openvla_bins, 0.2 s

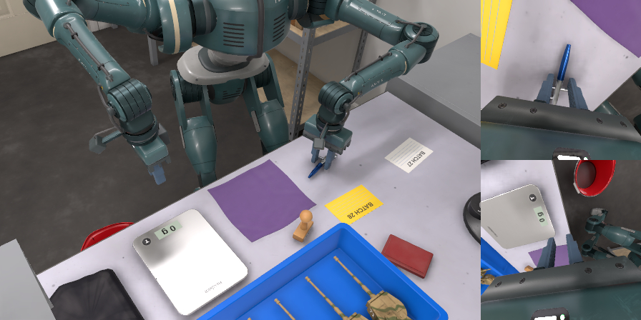R -178 28 949, 8 64 76, -57 -60 56, 22. L 213 3 1181, -2 70 71, -79 -45 42, 28. Base. Camera 846, 3 -71 -71

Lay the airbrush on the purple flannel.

128 128 128 128 128 128 51 128 130 129 128 128 128 65 128 128 128
